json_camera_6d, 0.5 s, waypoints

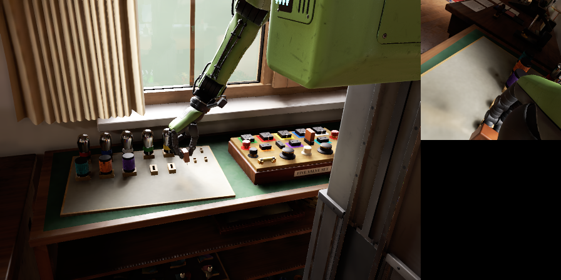R -77 39 1087, 5 93 35, -94 16 -29, 11, tips 15 33 124, 23 60 125, 6 60 125, -10 43 55. Base. Camera 569, 3 -90 -43
{"arm": {"position": [-0.077, 0.039, 1.087], "rotation": [0.331, 0.318, -0.889, -0.942, 0.160, -0.294], "gripper": 0.011, "thumb": [0.015, 0.033, 0.124], "index": [0.023, 0.060, 0.125], "middle": [0.006, 0.060, 0.125], "ring": [-0.010, 0.043, 0.055]}, "base": [0.000, 0.000, 0.000]}

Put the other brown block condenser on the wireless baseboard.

{"arm": {"position": [-0.075, -0.034, 1.052], "rotation": [0.331, 0.315, -0.889, -0.942, 0.161, -0.294], "gripper": 0.000, "thumb": [0.016, 0.045, 0.120], "index": [0.022, 0.053, 0.123], "middle": [0.005, 0.053, 0.122], "ring": [-0.010, 0.042, 0.056]}, "base": [0.000, 0.000, 0.000]}
